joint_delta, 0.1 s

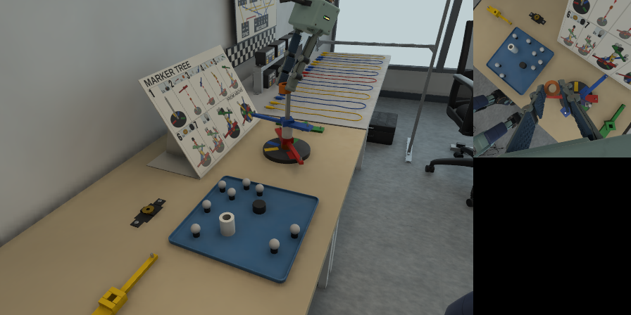R joints 22 39 -16 83 38 69 -114, 563 -195 250, 19 38 -91, 89 -46 -1, 31. Torso joints 414. Base. Camera 188 477 491, 54 -66 -51, -79 -61 -5

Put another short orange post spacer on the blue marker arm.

R524518484430513522573489 B500500500
